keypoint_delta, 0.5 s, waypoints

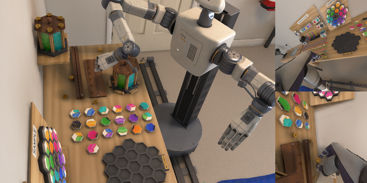R -93 1036 1082, -45 77 46, -74 -3 -68, 10, tips 15 29 124, 16 64 125, 7 45 62, -10 42 56, -22 42 51. L 464 889 607, 0 100 0, 77 0 64, 96, tips 15 12 123, 21 -106 124, 4 -106 125, -13 -107 122, -28 -104 102. Base. Camera 1197, 8 74 67, 99 -11 0

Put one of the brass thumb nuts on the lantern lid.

R588474507493500495507500509t501511497i501490497m500500500r500500500l501499501 L501500500 B500500500
